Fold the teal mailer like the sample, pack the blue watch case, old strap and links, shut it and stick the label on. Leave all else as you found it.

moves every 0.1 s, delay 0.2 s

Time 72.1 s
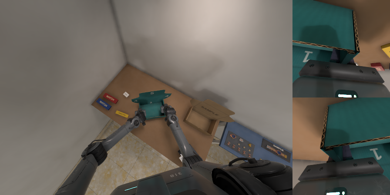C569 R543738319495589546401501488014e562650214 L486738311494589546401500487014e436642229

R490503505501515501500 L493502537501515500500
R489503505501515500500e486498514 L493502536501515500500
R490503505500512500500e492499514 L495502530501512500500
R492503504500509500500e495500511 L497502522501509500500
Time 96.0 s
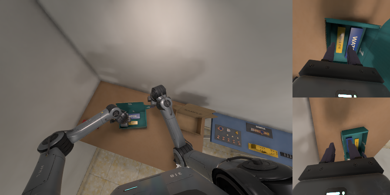C569 R511686310486599498506499400042e551649228 L457717280500600501502499600039e403620241

L444500505500508500500
L445500506500507500500
L446501511500509500500
L449503519500512500500
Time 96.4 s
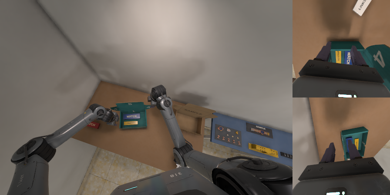C569 R511686309486599498506499400042e551649228 L433716282500600500514500599062e390612234

L454505529500516500500
L461509534500518500500
L474520528501514501500
L486528516501508501500
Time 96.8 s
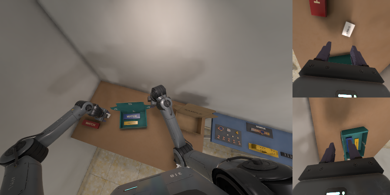C569 R511686309486599498506499400042e551649228 L412718292501600500534500594062e386607234

L496521505
L499507501
hold
hold
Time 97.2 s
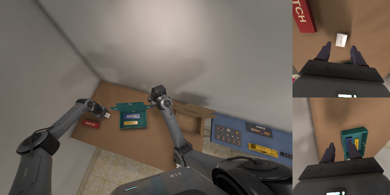C569 R511686309486599498506499400042e551649228 L406726298500600500544500590062e394610241

L500519499
L500535498500499500500
L501536497
L500528499
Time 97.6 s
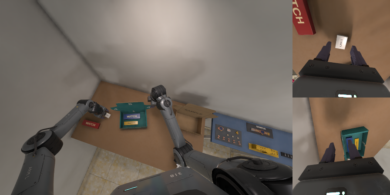C569 R511686310486599498506499400042e551649228 L405732298500600500543500590062e396612242

L499515501
hold
hold
L500500499500500500474
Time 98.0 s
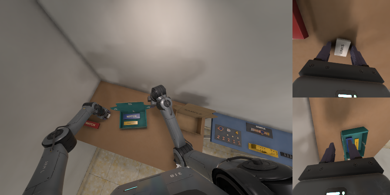C569 R511686310486599498506499400042e551649228 L406741298500600500543500590062e407619245

hold
hold
hold
hold
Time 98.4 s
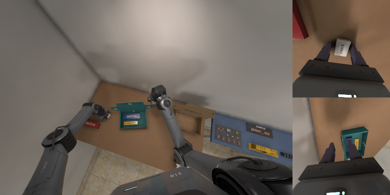C569 R511686309486599498506499400042e551649228 L406741298500600500543500590054e406619245

hold
L500498500
L501487500500500500496
L504475500e475483495
L509466499
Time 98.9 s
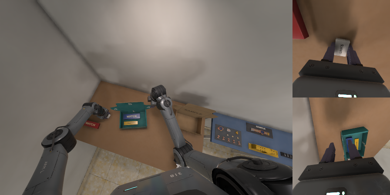C569 R511686309486599498506499400042e551649228 L406741298500600500543500590039e406619245

L514466498
L511479498
L504493499
hold
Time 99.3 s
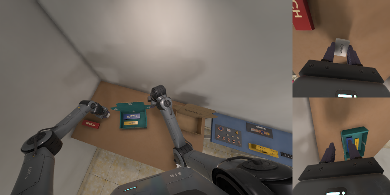C569 R511686310486599498506499400042e551649228 L410728297500600501543499591039e395611241

hold
hold
hold
L500484500500490500500
L502469499500480500500
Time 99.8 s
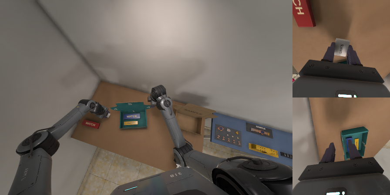C569 R511686309486599498506499400042e551649228 L411726297500600500543500590039e394610241

L507467495500478500500
L518475487499480500500
L532487477499484500500
L543496472500488500500
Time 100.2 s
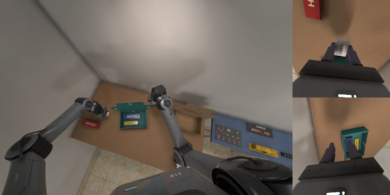C569 R511686310486599498506499400042e551649228 L412716296500600501521499598039e389607238

L550501475500492500500
L553501482500494500500
L556500491
L557500495499498499500
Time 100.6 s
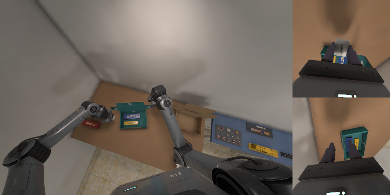C569 R511686309486599498506498400042e551649228 L429713285500600500502500600039e388610234

L557500497e531513521
L556500498500499500500e533512521
L556500498500499500500e537513520
L557500497500499500500e540513518
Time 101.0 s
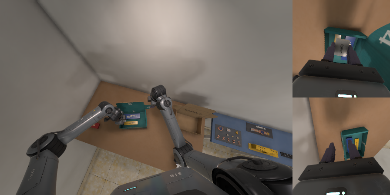C569 R511686309486599498506499400042e551649228 L454713282500600500497500600039e399617240

L557502497500499500500e543511516
L554506497500499500500
L539518498500499500500
L522532499
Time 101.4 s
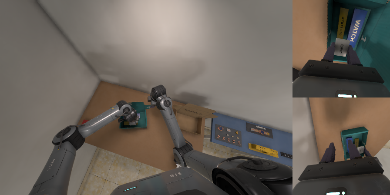C569 R511686310486599498506499400042e551649228 L479713281500600500496500600039e417622248

L507540499
L501540500
L499534501
L499527500
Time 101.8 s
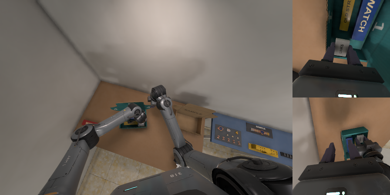C569 R511686309486599498506499400042e551649228 L491725280500600499495501600039e430627249

L499521500
L500518500500499500510
L500510501500500500508
L500503500
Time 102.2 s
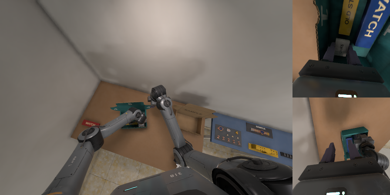C569 R511686309486599498506499400042e551649228 L490738280500600500495500600039e435630247

hold
hold
hold
hold
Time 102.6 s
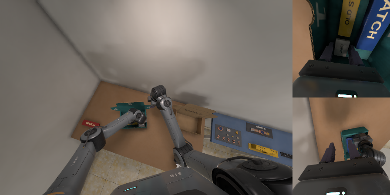C569 R511686310486599498506499400042e551649228 L491741281500600500495500600049e437631247

hold
L500482500
L500463500
L497451502500499499500e475488507
L493447501e473486507
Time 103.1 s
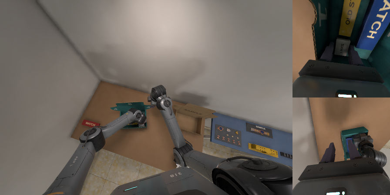C569 R511686309486599498506498400042e551649228 L491738280500600500495500600047e435630247

L477453502500500498500e465485502
L460463503500500498495
L449472503500500498500
L447477504499500497500
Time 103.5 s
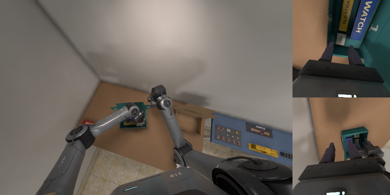C569 R511686310486599498506499400042e551649228 L486716281502600500494500600047e422625249

L446479504499500497500e454477486
L445479504500500498500e455470487
L445478504500500498500e459471484
L446478504500500497500e464475479
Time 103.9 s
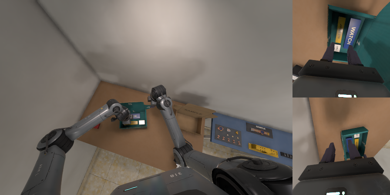C569 R511685309486599498506499400042e551649228 L464705283506600500494500600042e401616243

L448478505500500497500
L452476510500500497500
L466471523499500497500e487473502
L482470536499500497500e498469521
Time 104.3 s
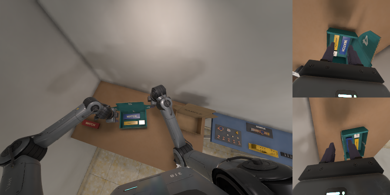C569 R511686309486599498506499400042e551649228 L437694285511599500495500600042e382602233

L494482543e510478530
L499498539e517492528
L502504524
hold
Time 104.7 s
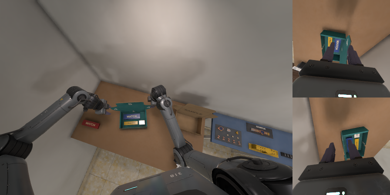C569 R511686310486599498506499400042e551649228 L430685298514599500495501600042e383594240

hold
hold
R497514499 L502514499
R495528497 L503528499
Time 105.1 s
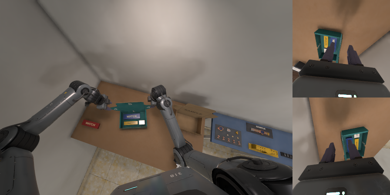C569 R511686309486599498506499400042e551649228 L430686304514599499495501600042e387593245

R496532496 L504532498
R496527499501500500460 L504528499501500500460
R497516500501500500460 L502516500501499500460
R499505499500500500460 L501505500500500500460
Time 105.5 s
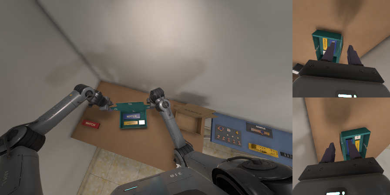C569 R510695309486599497506498400042e552649227 L432695304514599499495502600042e389598246

R500500500
R501500501500500500463 L500499500500500500470
R500500500
L500500500
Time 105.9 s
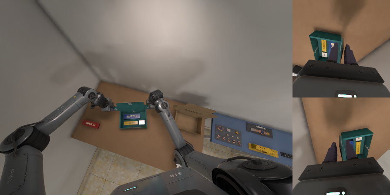C569 R509699309486599498506499400023e553649227 L432699304514599500494501600016e391600246

hold
R500500499500502500500 L500500500500498500500
R500500495501512500500 L501500495501488500500
R499500490501523500500 L502500490501477500500
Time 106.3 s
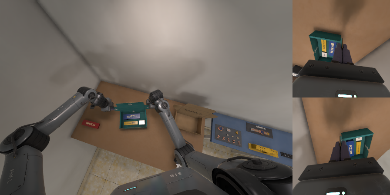C569 R509699309486599498506499400007e553649227 L432699304514599500494501600007e390600246

R498500487500528500500 L504500487500473500500
R497500489500528500500 L505500489500472500500
R495500490501528500500 L506500490501471500500
R494500489501528500500 L507500490501472499500e494505488
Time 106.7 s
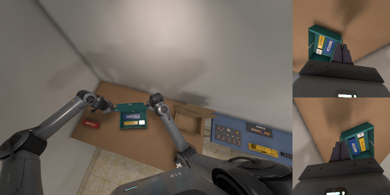C569 R509699305486599503477500403007e557650223 L433699300513599505467500594007e387602240

R493501489502528501500 L508501490502472499500e495505488
R493501489502528501500 L509501490503472499500e497507487
R492502489504528502500 L510502489504472499500
R491502489505528502500 L510503490505473499500
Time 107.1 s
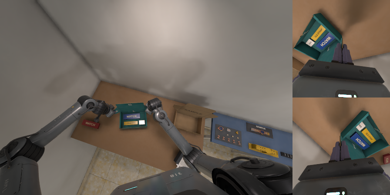C569 R506699300489599511439502421007e566651222 L435699296510599512430498572007e385605234

R490503489506527502500 L511503490506473498500
R490503490507526503500 L511504491507473497500
R489504490508526505500 L512505491509474496500
R489506490509525506500 L512506491510475496500
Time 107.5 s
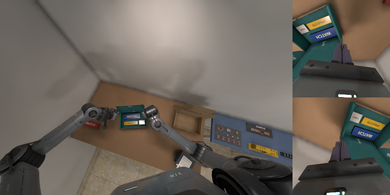C569 R503701295493597522411504454007e576650229 L440700291504597522407496536007e384609228

R490507488512524507500 L512508490513476495500e497510478
R491509488514521507500e490494533 L511510490515479495500e495506477
R493510490514515506500 L508511490515486496500
R495510491513509504500 L504511490514492497500
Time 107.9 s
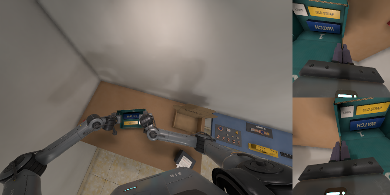C569 R499703290497592538400500491007e580647243 L445703288498592538400499497007e383614219

R497510492513506503500 L504511491513494497500
R498510493514504502500 L502512492514496499500
R500512493516501501500e489507478 L501514492515500501500
R501513492517498500500e493508468 L499515491516502503500e517522493
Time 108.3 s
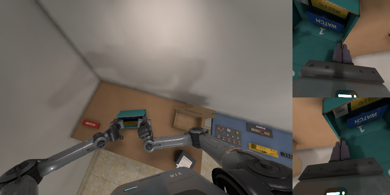C569 R497707287499582557401493508007e573647248 L447707284495582557402508480007e382616213

R501512492515498499500e494506470 L499514491515502503515
R500507495508499500500e496503483 L499508494509501502500
R499501499
R499499501500500500500
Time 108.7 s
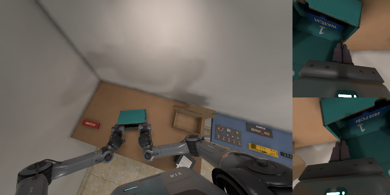C569 R497713283498566575401491505007e569649237 L447712280494566574402510483007e389624212

hold
hold
L501497496500501501500
L501485482500503502500
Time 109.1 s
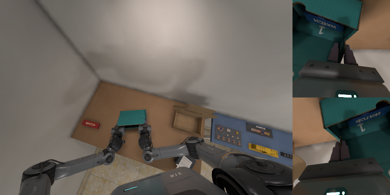C569 R497713283498565576401491505007e569650236 L447713280493565576402510483022e390625211

R500500500 L501474469501506504500
L499472468502514510500
L498475473504522515523
L498477478504525518500
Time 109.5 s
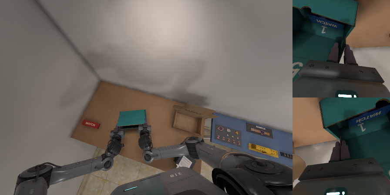C569 R497713283498565576401491505007e569650236 L447707273495564577401507488022e387623208

L499478480504526518500
L502478487504526518500e482477486
L504480492504526518500
L508482497504526518500
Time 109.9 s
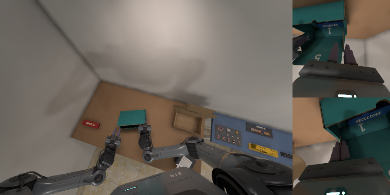C569 R497713283498565576401491505007e569650236 L447696262508560579404482523025e379614202

L510482501504526518500e488479492
L511482503504526518500e489479492
L511483503503526518500
L511484506503526517500
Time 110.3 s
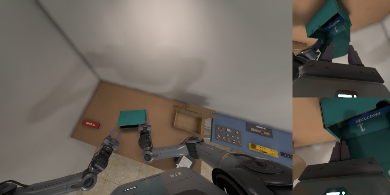C569 R497713283498565576401491505007e569650236 L450688260522560577429456555045e373605198

L512485507504526517500
L515490511504525518500
L515495513503523516500
L509498509501514509500
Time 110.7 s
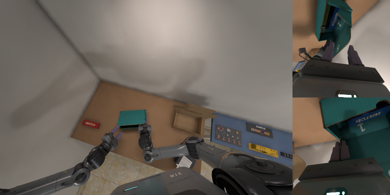C569 R497713283498565576401491505007e569650236 L455681262535564569470438572045e369596198

L502499503500504503500
hold
hold
L507511510
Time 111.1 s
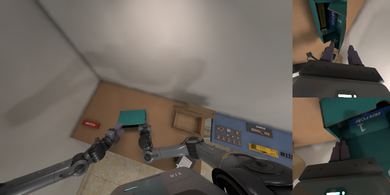C569 R497713283498565576401491505007e569650236 L459679266539568563496433574045e368594202

L513522519501499500500e513521528
L515524522
R501500501501500500523 L512520519500500500460
R500500500 L507512511500500500460
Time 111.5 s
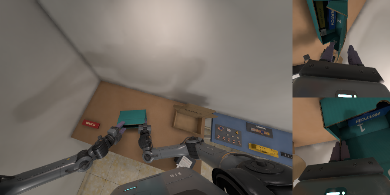C569 R497713283498565576401491505007e569650236 L463686271538567564495433574045e373601211

L502504503500500500460
hold
L500499500500500500465
hold
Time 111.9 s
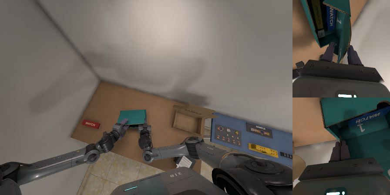C569 R497713283498564576400491505007e569650236 L465690275538567564495432574035e375603214

hold
L500501499
R500499497e502501495
R501490487e506504468
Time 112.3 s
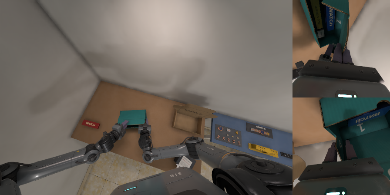C569 R497713283498564577401491505030e568650236 L465690276538567564495432573007e375603214

R504482478498499501500e512504448
R516487481492497502500e530499458
R527494493487495504500e547494476
R534499501484494506500e558489490
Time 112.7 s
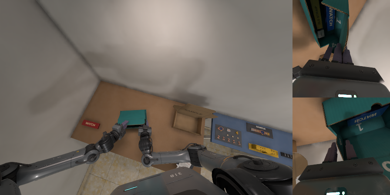C569 R497709278497565576401490504030e571651224 L465689275538567564496432573007e375603214

R534502503482494506500e561485503 L500503500
R517507508484494505500 L501509493506500500500
R500512513486494505500 L501515488512500500500
R492515514486494505500e504498492 L500519484514500500500
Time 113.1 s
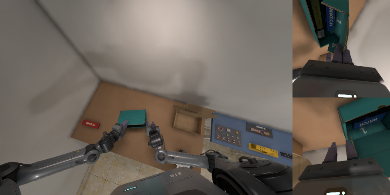C569 R510708276485580558401483499030e594646218 L465690275538567564495432573007e375603214

R492516514485495504500e484504476 L500520485515499501500
R492517514485495504500e465509469 L500521486515499501500
R493517511487495504500e458509475 L500523486516499501500
R494519506491496503500 L500527486519499501500
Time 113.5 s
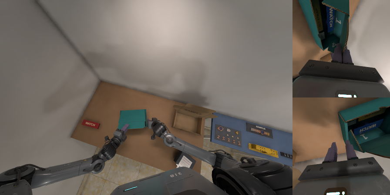C569 R509714283476589538403476495030e597645216 L466697270538553576496419558007e380614209

R494519503495498502500 L500530487521500501500
R495517502498499501500 L501530489520500502500e545541477
R495514501 L501523492516499501500e540532473
R498511499 L501501498503499500500e505505485
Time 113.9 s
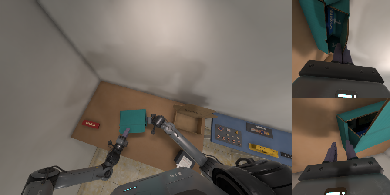C569 R506722286471593524404471494030e583648210 L466708264537530588497406533007e394630204

L500478505491500500500
L499466513490501499500
L499464518494501499500
L499467522505501500500
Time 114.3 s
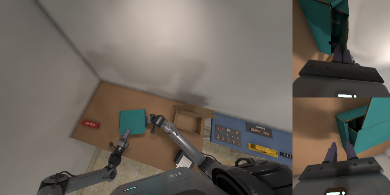C569 R505723287469592524405469494030e582649210 L466709263536524590498404526007e397634198

L499473525518500501500
L500481522525500501500
L501489518527499501500e533527492
L501494516527499502500e541531485
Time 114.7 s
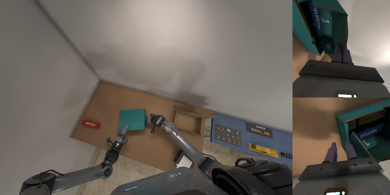C569 R505723287468592524405469494030e582649210 L465696271537519591499402521007e391628201

L501497513526499502500e549531486
L501498511523499501500e554529491
L501499509520499501500e561526495
L500499509519499501500e571523500
